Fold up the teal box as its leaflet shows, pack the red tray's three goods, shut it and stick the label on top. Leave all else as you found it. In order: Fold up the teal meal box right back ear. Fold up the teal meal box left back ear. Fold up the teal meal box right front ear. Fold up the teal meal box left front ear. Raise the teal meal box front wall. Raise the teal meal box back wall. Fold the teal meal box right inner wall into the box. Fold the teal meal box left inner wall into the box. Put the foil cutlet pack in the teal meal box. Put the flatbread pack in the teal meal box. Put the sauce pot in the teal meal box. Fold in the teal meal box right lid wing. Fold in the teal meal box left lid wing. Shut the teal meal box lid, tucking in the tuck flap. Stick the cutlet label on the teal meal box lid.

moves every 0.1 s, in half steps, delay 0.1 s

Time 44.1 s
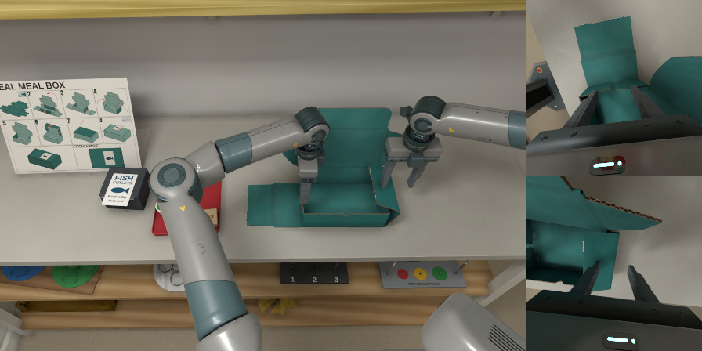C552 R593711406500600500600500499080e660626356 L528718408500600502503498600079e453656367

R461538502517500499500
R473540501532500498491
R483538501544500499500e505476486
R492536499550498499491e505472484
R497534500551498501500
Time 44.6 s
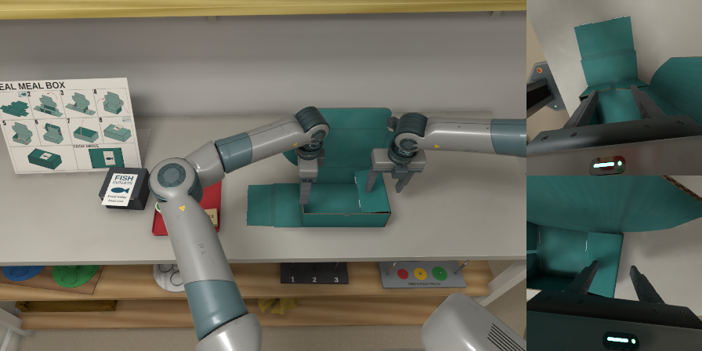C552 R586718406501599514600499498076e656626358 L528718408500600502503498600079e453656367

R502532499551498501491
R503530498550498499500
R506528498552500498482
R510524500552500498500
R511520501550500499468e507554525
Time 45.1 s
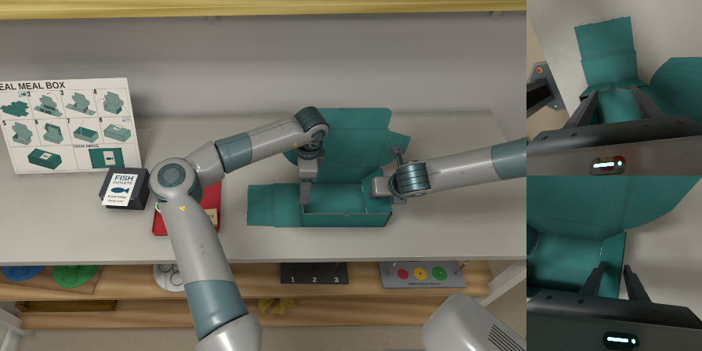C552 R586724406501588548600500499041e657623356 L528718407501600502503498600079e453656367

R507516502536498500500e510556523
R506514501e508544517
R501516502e503526510
R501518502500500500495e498516507
R501520502e496512505
